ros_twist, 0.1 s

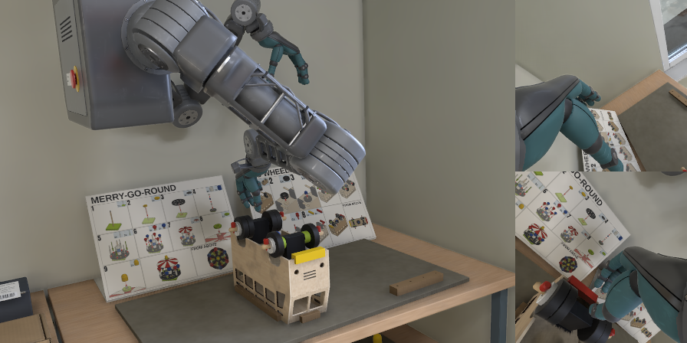R 345 137 241, 22 10 -97, -3 99 10, 28, tips 15 26 125, 24 68 125, 7 68 125, -10 41 65. L 495 190 552, 0 0 -100, -100 0 0, 96, tips 15 12 123, 21 -106 124, 4 -106 125, -13 -107 122. Base. Camera -234 -1073 589, 43 88 -19, 89 -45 -6

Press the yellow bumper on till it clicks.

right_twist: {linear: {x: 0.004, y: -0.063, z: 0.025}, angular: {x: 0.08, y: 0.08, z: -0.11}}
right_gripper: {position: 0.028}
right_thumb: {thumb_x: 0.000, thumb_y: 0.000, thumb_z: 0.000}
right_index: {index_x: 0.000, index_y: 0.000, index_z: 0.000}
right_middle: {middle_x: 0.000, middle_y: 0.000, middle_z: 0.000}
right_ring: {ring_x: 0.000, ring_y: 0.000, ring_z: 0.000}
left_twist: {linear: {x: 0.000, y: 0.000, z: 0.000}, angular: {x: 0.00, y: 0.00, z: 0.00}}
left_gripper: {position: 0.096}
left_thumb: {thumb_x: 0.000, thumb_y: 0.000, thumb_z: 0.000}
left_index: {index_x: 0.000, index_y: 0.000, index_z: 0.000}
left_middle: {middle_x: 0.000, middle_y: 0.000, middle_z: 0.000}
left_ring: {ring_x: 0.000, ring_y: 0.000, ring_z: 0.000}
cmd_vel: {linear: {x: 0.000, y: 0.000}, angular: {z: 0.00}}
